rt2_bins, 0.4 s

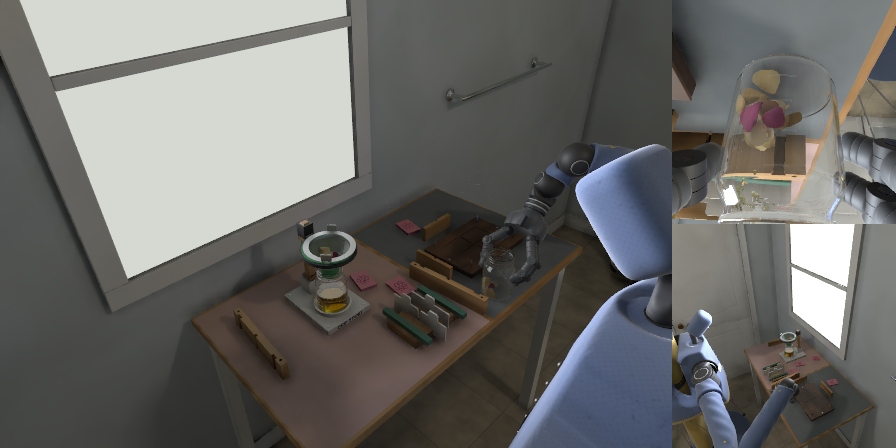R 513 -311 75, -7 70 -71, -99 -11 -1, 76, tips 0 -52 177, 15 46 178, -15 47 178. Base. Camera -103 580 880, 72 -44 -53, -56 -83 -7

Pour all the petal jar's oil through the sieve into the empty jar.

0 129 124 132 128 128 128 119 128 107 131 128 145 130 128 145 130 128 128 128
